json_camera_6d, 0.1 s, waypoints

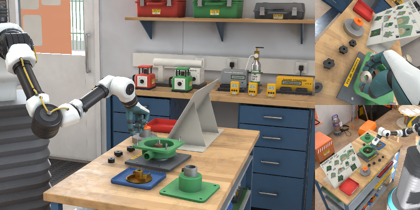R -89 106 1871, 0 98 20, 49 -17 85, 27, tips 15 26 124, 24 67 125, 6 70 125, -10 42 56, -22 41 51. Base. Camera 615, 1 -98 -20
{"arm": {"position": [-0.089, 0.106, 1.871], "rotation": [-0.871, -0.095, 0.482, 0.491, -0.173, 0.854], "gripper": 0.027, "thumb": [0.015, 0.026, 0.124], "index": [0.024, 0.067, 0.125], "middle": [0.006, 0.070, 0.125], "ring": [-0.010, 0.042, 0.056], "little": [-0.022, 0.041, 0.051]}, "base": [0.000, 0.000, 0.000]}

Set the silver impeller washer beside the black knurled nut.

{"arm": {"position": [-0.123, 0.126, 1.873], "rotation": [-0.943, -0.075, 0.325, 0.333, -0.188, 0.924], "gripper": 0.013, "thumb": [0.016, 0.041, 0.120], "index": [0.023, 0.060, 0.123], "middle": [0.006, 0.062, 0.122], "ring": [-0.010, 0.043, 0.056], "little": [-0.021, 0.040, 0.051]}, "base": [0.000, 0.000, 0.000]}
